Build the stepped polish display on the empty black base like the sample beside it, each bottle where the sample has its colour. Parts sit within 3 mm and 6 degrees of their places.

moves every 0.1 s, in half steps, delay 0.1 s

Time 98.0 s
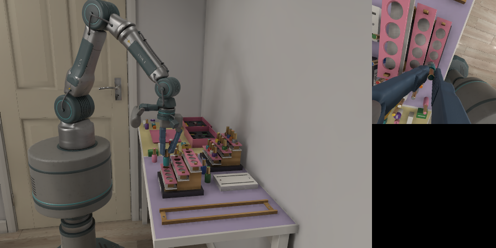C515 R479600508496600499402496479013e416473535

R498514500
R498526500
R498536500
R498526500
R496510500
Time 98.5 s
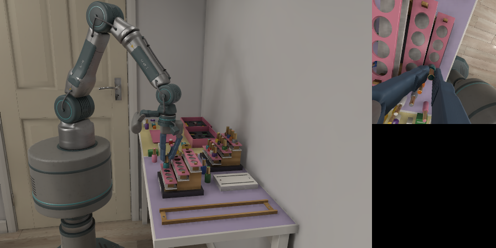C515 R480608508495600499402495479013e421475534

hold
hold
hold
hold
R498498500500500500510
R498498500500500500504
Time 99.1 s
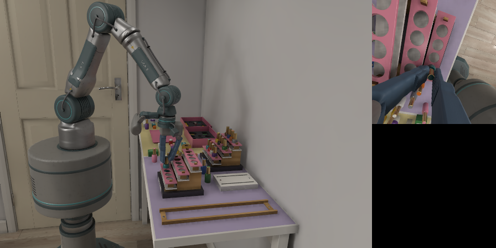C515 R479608508495600499402495479014e421475534

hold
hold
hold
hold
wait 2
R496480500
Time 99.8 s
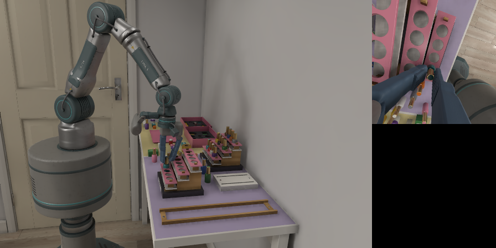C515 R479608508495600499402495479017e421475534

R496464500
R496460500
R498468502
R509464511
R520456523500500500513
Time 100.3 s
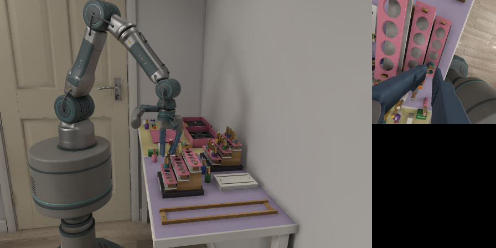C515 R479601508495600499402495479017e417473535

R531460536
R533474542
R529488536
R522496526
R522498526
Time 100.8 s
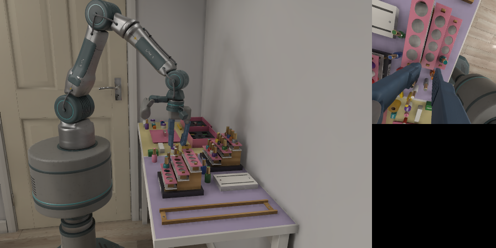C515 R487594516495600499402495479030e417473539

R529500536
R548504554
R563510569
R568522575
R562536571
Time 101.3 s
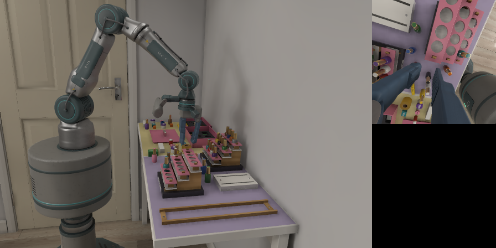C515 R501597531494600498402494479030e427477544

R544546553
R529548534
R513538515502500496500
R502524506
R498510500
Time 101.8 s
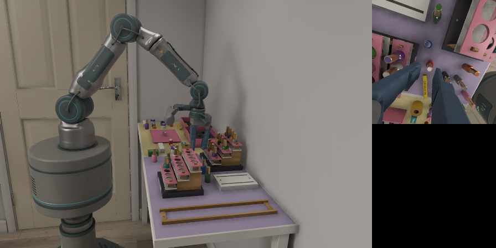C515 R509607539495600499402495479030e437483546

hold
R498498500
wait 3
R498512500
R498526500500498500500
R498534500
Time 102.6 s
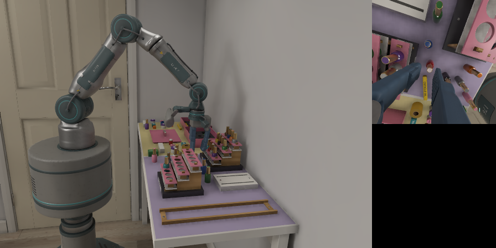C515 R508610539496600499402496479030e439485546

R500530500
R502522502
R502512502
hold
hold
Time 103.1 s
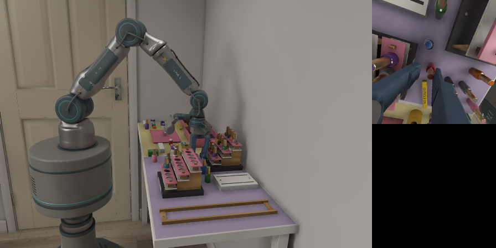C515 R509616539496600499403495478030e442487546

R498496500500500500470
hold
R498498500
hold
hold
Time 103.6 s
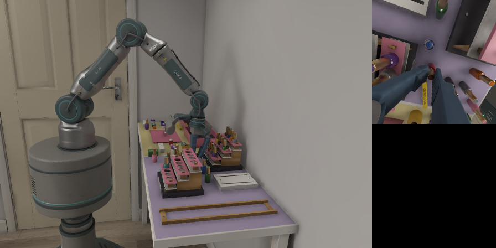C515 R509616539495600499403495478012e442487546

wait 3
R498490500
R498480500
R496458500
R494440498
R491414493
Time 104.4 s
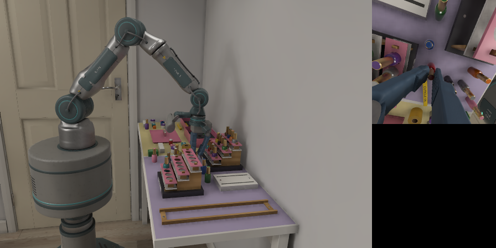C515 R509611539496600499403495478012e438484546

R489400485
R480394473
R469402460
R453422439
R442448424
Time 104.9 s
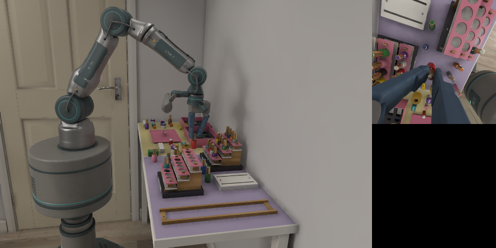C515 R505587532496600499403496478012e423475544

R435474415
R435492411
R433508411
R435522415
R446544430
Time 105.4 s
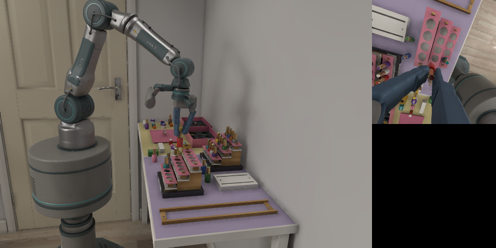C515 R489584510496600500403496478012e413471537

R460560447
R475562468
R487554485
R494536496
R496522500
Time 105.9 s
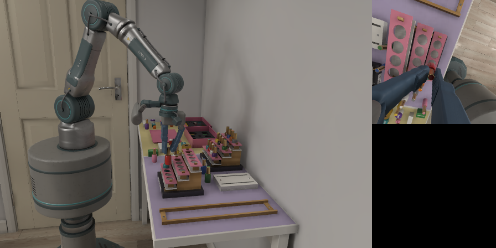C515 R482597500495600499403495478012e416473533

hold
hold
hold
R496502500500502500500
R496506500
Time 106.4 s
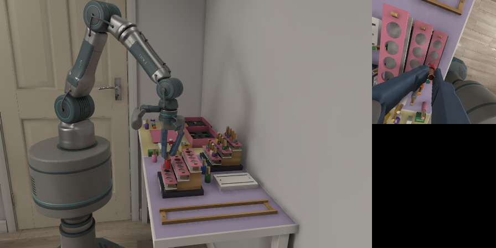C515 R481600500495600499403495478012e418474532

R496512500
R498516500
R498528500
R498534500
R498526500
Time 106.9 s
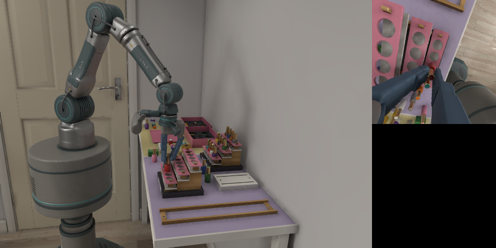C515 R481606500495600499402495479012e422476530

hold
hold
hold
R496498500500500500510
R496498500500500500505
hold
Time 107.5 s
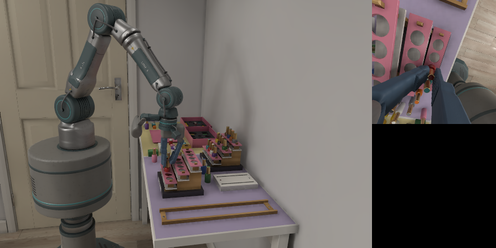C515 R481608500495600499402495479015e422477530

R498498500
hold
hold
R498480500
R496464500
R496460500
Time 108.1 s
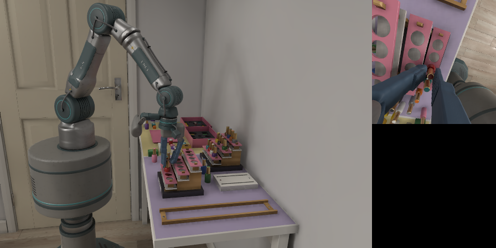C515 R481606500495600499402495479017e422477530

R496470504
R499468518
R501464538500500500513
R501472570
R505486598
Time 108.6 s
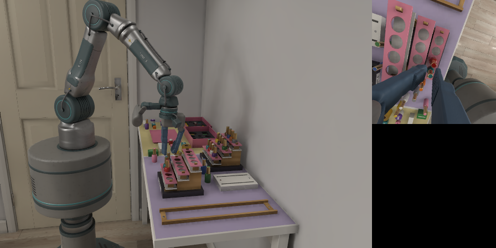C515 R481597505495600499402495479018e417473534

R507496616
R509498618
R507500618502500498500
R507502616
R506514610
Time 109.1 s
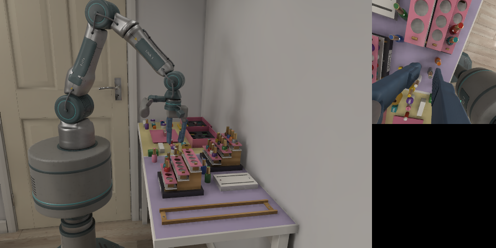C515 R484597537496600498402495479030e414471547

R506526600
R504540574
R502544548
R500538522
R499526508
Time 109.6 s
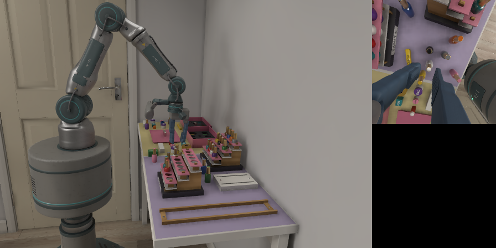C515 R486605553496600498402495479030e420473552

hold
R498502500
hold
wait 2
R498512502500498500500
R498528502
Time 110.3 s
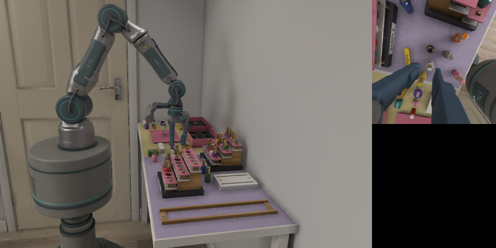C515 R486608553496600499402496479030e422474552

R500536502
R502530502
R500520502
R500510502
R500504500
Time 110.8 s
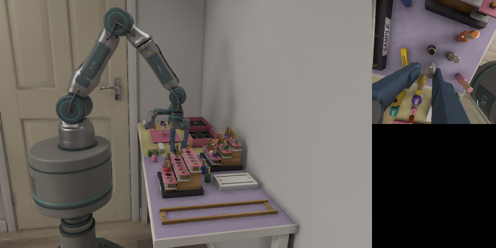C515 R486615554496600499402496478030e428477553

hold
hold
R498496500500500500470
hold
hold
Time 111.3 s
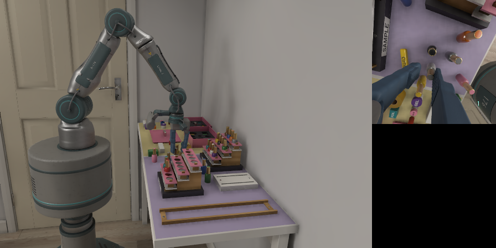C515 R487616554496600499403495478030e429478553

hold
hold
hold
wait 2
R498490502
R498480500
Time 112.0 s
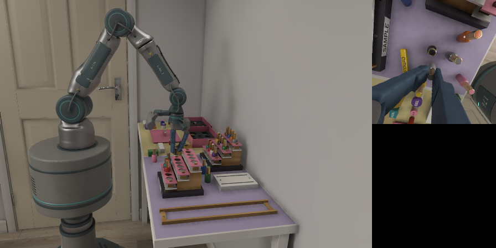C515 R486616554495600499403495478013e429478553

R498460498
R498444494
R497420482
R494408468
R494406448
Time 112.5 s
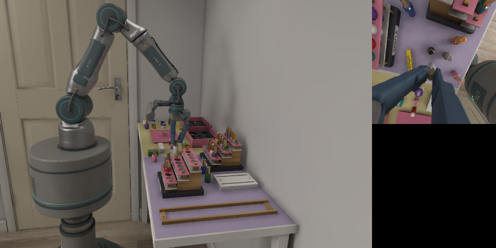C515 R486600550496600499403496478013e418472551

R495416432
R493432414
R493448404
R492464396
R492474394
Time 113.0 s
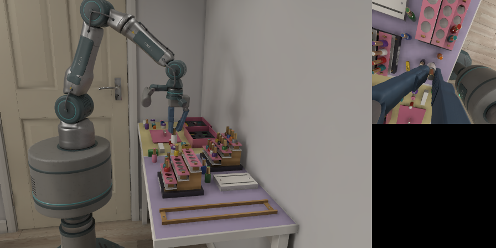C515 R485585531496600500403496478013e409469546

R492484390
R492492390
R492506390
R492520396
R495542412
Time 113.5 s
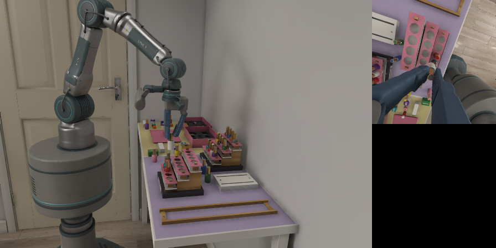C515 R484583504496600500403496478013e410470538

R495560436
R495564466
R497556488
R498540498
R498526500
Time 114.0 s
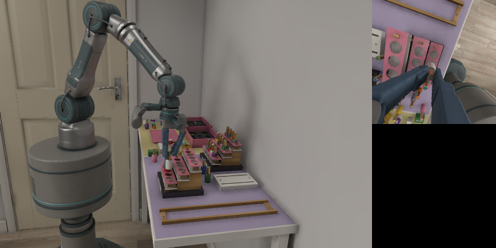C515 R483597492495600499403495478013e418475529

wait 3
R498498502
hold
hold
R496500500
R496506498500502500500
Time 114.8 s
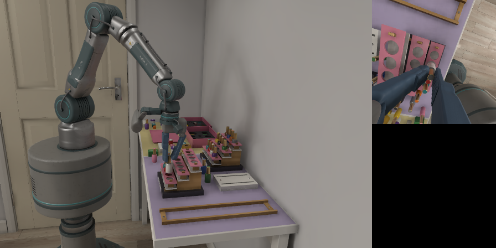C515 R483600492496600499403496478013e420476528

R496510498
R498514500
R498526502
R496536502
R496528500
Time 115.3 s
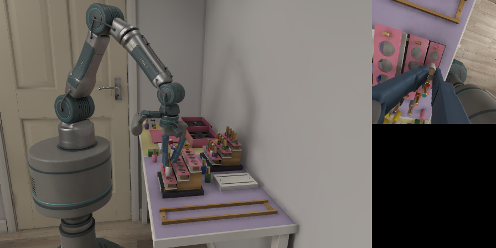C515 R483604492495600499402495479013e422477527

hold
hold
hold
R498498500500500500510
R498498500500500500504
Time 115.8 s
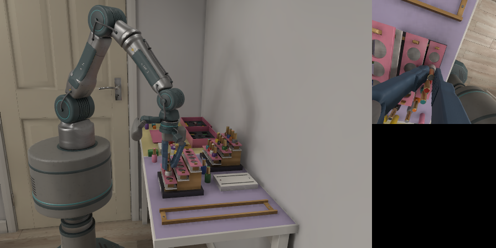C515 R483608492495600499402495479013e424479526

hold
hold
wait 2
R496480500
R496464500
R496460500
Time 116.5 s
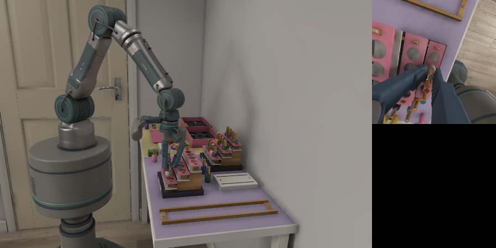C515 R483607492495600499402495479017e423478526

R496470504
R492474521
R485476545500500500513
R476482578
R472492600
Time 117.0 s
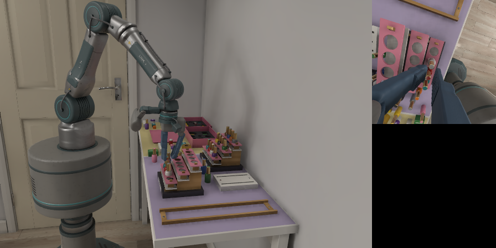C515 R481599496495600499402495479017e418475531

R469496613
R467498615
R467498615
R467498615
R469498615
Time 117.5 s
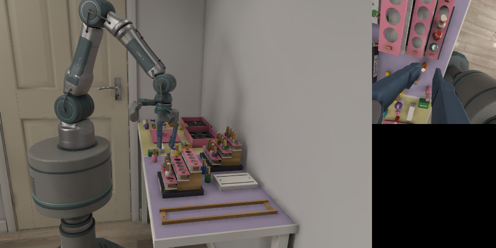C515 R474598524495600498402495479030e409469543

R467498617
R467498617
R467498617
R469498617
R467498617
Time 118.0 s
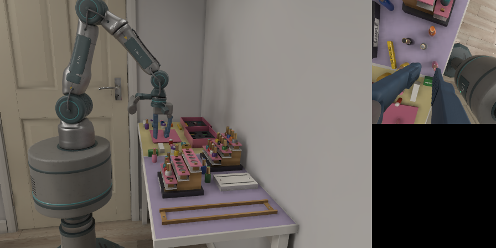C515 R467598553496600498402495479030e402467552

R467498617
R467498617
R469498617
R469498617
R469498617
